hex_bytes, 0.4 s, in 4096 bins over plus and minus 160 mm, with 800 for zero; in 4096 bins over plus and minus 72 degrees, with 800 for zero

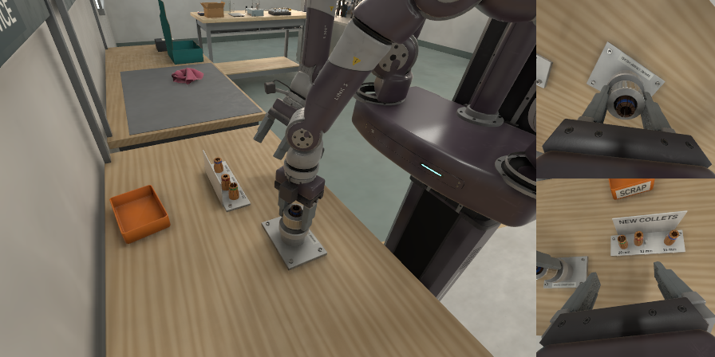R 11 397 658, -50 80 -32, -54 1 84, 94. L 74 458 447, 0 100 0, 74 0 -67, 54. Base. Camera 539, 1 61 79, 100 -2 0

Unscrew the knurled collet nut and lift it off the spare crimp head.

8008008008008008000007FE8087FA8087F52BB876800800800
